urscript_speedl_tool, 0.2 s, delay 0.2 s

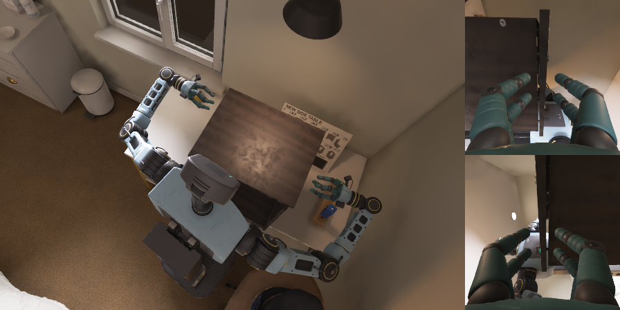R 429 1120 378, -93 -1 38, -1 100 -1, 37, tips 18 -26 132, 19 27 131, -19 26 131, -19 -26 131. L -10 1121 747, 84 0 -54, 1 -100 1, 36, tips 18 26 131, 19 -26 131, -19 -26 131, -19 26 131. Base. Camera 2448, 7 91 40, 100 -8 0

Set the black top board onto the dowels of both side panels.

speedl(in_tool([0.000, -0.111, -0.027, 0.00, 0.00, 0.00]), a=5) # right
rq_move(198) # right
set_thumb([0.000, 0.015, -0.002]) # right
set_index([0.000, -0.012, 0.000]) # right
set_middle([0.000, -0.012, 0.000]) # right
set_ring([0.000, 0.013, 0.000]) # right
speedl(in_tool([0.002, 0.110, -0.027, 0.00, 0.00, 0.00]), a=5) # left
rq_move(195) # left
set_thumb([0.000, -0.013, 0.000]) # left
set_index([0.000, 0.011, 0.000]) # left
set_middle([0.000, 0.013, 0.000]) # left
set_ring([0.000, -0.013, 0.000]) # left
set_base([0.000, 0.000, 0.00])
